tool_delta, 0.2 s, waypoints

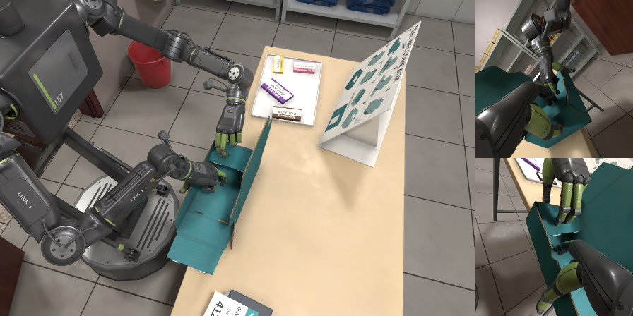R -102 938 520, -7 100 -5, 94 8 33, 96, tips 15 -17 120, 24 106 124, 6 107 125, -10 40 66, -21 39 60. L -28 894 629, 5 92 -39, 34 35 87, 45, tips 15 -19 124, 23 -80 125, 6 -78 124, -10 -40 63, -21 -39 57. Base. Camera 1759, 0 83 55, 100 0 0

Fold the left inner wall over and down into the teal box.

R501495513507501499499t500500500i501501500m500494502r500500500l500500500 L501501505489492503480t500493499i500507499m500504500r500500497l501500498
